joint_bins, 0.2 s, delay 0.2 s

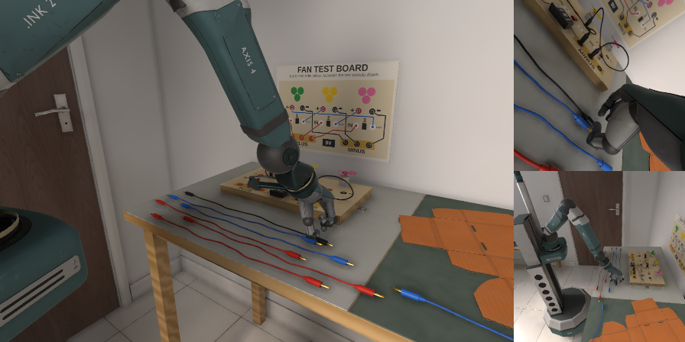R joints 40 41 113 -13 -18, 485 -355 18, -9 -18 -98, 90 -43 0, 6, tips 18 32 106, 18 62 107, 6 43 74. Torso joints 596. Base. Camera -124 -415 364, 90 30 -31, 31 -95 -3

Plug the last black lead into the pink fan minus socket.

128 129 128 127 130 15 128 126 129 127 130 129 128 128 128 128 128 128 128
